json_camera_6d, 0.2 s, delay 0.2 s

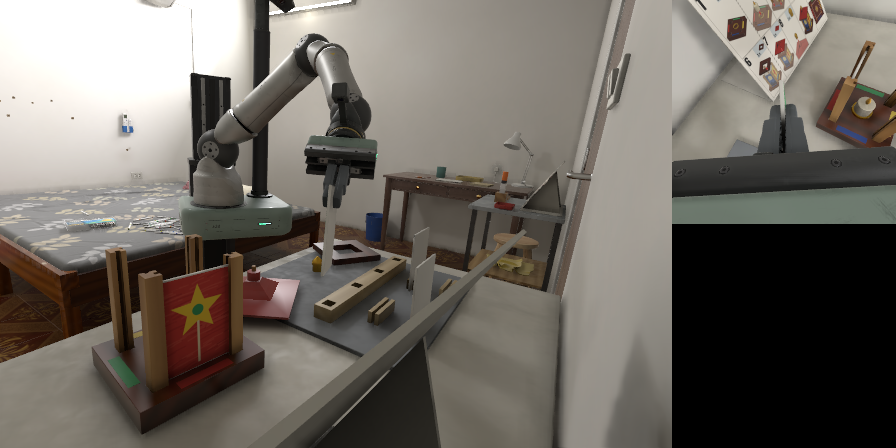R -5 -38 504, -15 73 -67, -99 -10 11, 3. Base. Camera 320, 7 -97 -25
{"arm": {"position": [-0.005, -0.038, 0.504], "rotation": [-0.011, -0.675, -0.737, -0.989, -0.100, 0.107], "gripper": 0.003}, "base": [0.000, 0.000, 0.000]}

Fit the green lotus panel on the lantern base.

{"arm": {"position": [-0.064, -0.069, 0.456], "rotation": [0.142, -0.701, -0.699, -0.985, -0.030, -0.169], "gripper": 0.000}, "base": [0.000, 0.000, 0.000]}
